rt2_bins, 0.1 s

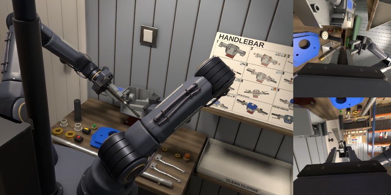R 457 -58 225, 12 97 -23, -99 13 0, 36. L 477 36 224, -7 -87 -48, -3 -48 88, 21. Base. Camera -473 -458 850, 81 31 -50, 40 -91 9

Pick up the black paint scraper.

0 128 128 128 128 128 128 171 136 145 132 132 129 136 254 128 128 128
